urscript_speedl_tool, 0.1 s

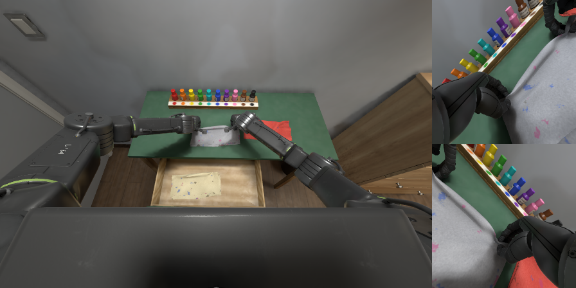R 94 682 456, 0 100 0, -15 0 99, 4, tips 14 34 101, 19 51 104, 5 51 103, -9 34 53, -18 33 48. L -97 682 447, 1 100 0, -14 0 -99, 1, tips 14 -37 100, 19 -50 103, 5 -50 102, -8 -34 51, -18 -33 46. Base. Head 0 62. Camera 1493, 0 88 47, 100 0 0

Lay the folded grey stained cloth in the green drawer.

speedl(in_tool([0.004, -0.016, -0.008, 0.00, 0.00, 0.00]), a=5) # right
rq_move(255) # right
set_thumb([0.000, 0.000, 0.000]) # right
set_index([0.000, 0.000, 0.000]) # right
set_middle([0.000, 0.000, 0.000]) # right
set_ring([0.003, -0.001, -0.013]) # right
set_little([0.000, 0.000, 0.000]) # right
speedl(in_tool([0.001, 0.015, -0.008, 0.00, 0.00, 0.00]), a=5) # left
rq_move(255) # left
set_thumb([0.000, 0.000, 0.000]) # left
set_index([0.000, 0.000, 0.000]) # left
set_middle([0.003, 0.012, 0.009]) # left
set_ring([0.004, 0.001, -0.017]) # left
set_little([0.000, 0.000, 0.000]) # left
set_base([0.000, 0.000, 0.00])
set_head([0.00, 0.00])
